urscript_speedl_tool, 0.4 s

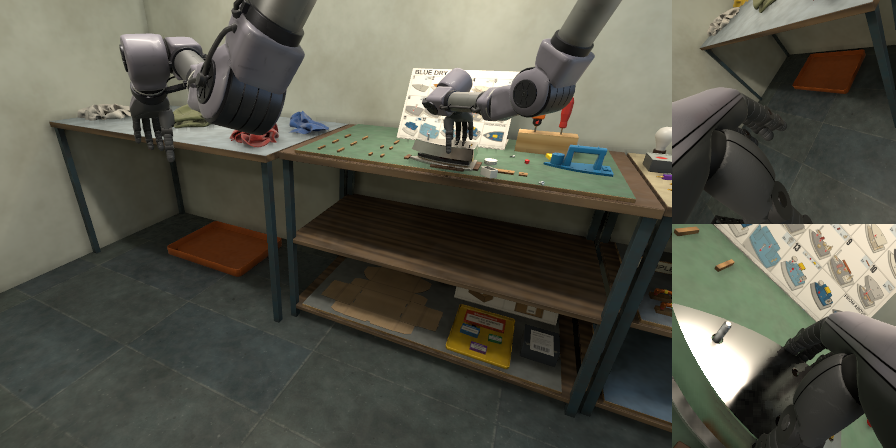R 375 287 1197, 9 100 2, 42 -6 91, 93, tips 15 -6 125, 25 101 125, 5 103 126, -16 103 123, -38 94 107. L -379 216 833, 0 100 0, 46 0 -89, 96, tips 15 12 123, 26 -105 124, 5 -106 125, -16 -106 122, -40 -102 103. Base. Camera 1141, 0 43 90, 100 -1 0

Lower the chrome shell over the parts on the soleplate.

speedl(in_tool([0.000, 0.000, 0.007, 0.00, 0.00, 0.00]), a=5) # right
rq_move(46) # right
set_thumb([0.000, 0.000, 0.000]) # right
set_index([0.002, 0.000, 0.003]) # right
set_middle([0.000, 0.000, 0.000]) # right
set_ring([0.000, 0.000, 0.000]) # right
set_little([0.000, 0.000, 0.000]) # right
speedl(in_tool([0.000, 0.000, 0.000, 0.00, 0.00, 0.00]), a=5) # left
rq_move(0) # left
set_thumb([0.000, 0.000, 0.000]) # left
set_index([0.000, 0.000, 0.000]) # left
set_middle([0.000, 0.000, 0.000]) # left
set_ring([0.000, 0.000, 0.000]) # left
set_little([0.000, 0.000, 0.000]) # left
set_base([0.000, 0.000, 0.000])
